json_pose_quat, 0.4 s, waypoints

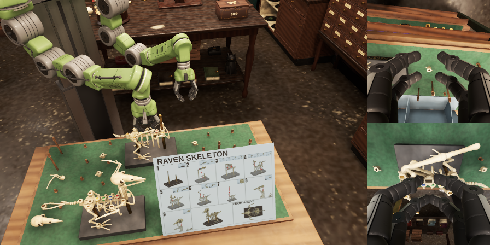R 589 25 235, -14 6 -99, -45 -89 1, 10, tips 18 -13 146, 18 14 146, -18 6 145, -18 -4 146. L 489 300 182, 19 -9 -98, 44 90 0, 24, tips 18 20 147, 18 -20 146, -18 -19 146, -18 19 146. Base. Camera 1314 -307 979, -59 42 -69, 61 79 -4
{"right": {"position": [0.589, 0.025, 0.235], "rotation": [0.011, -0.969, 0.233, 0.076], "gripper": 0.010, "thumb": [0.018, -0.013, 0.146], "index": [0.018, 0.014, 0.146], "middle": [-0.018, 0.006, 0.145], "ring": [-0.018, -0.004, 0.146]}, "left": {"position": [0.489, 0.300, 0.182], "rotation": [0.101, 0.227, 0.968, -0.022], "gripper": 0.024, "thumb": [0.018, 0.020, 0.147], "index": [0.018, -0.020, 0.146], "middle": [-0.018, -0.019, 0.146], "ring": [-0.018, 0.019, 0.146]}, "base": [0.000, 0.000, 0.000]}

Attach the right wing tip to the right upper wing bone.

{"right": {"position": [0.605, 0.056, 0.233], "rotation": [0.015, -0.970, 0.233, 0.069], "gripper": 0.000, "thumb": [0.018, 0.006, 0.136], "index": [0.018, -0.015, 0.131], "middle": [-0.018, -0.020, 0.130], "ring": [-0.018, 0.021, 0.129]}, "left": {"position": [0.489, 0.301, 0.182], "middle": [-0.018, -0.020, 0.146], "ring": [-0.018, 0.020, 0.146]}}
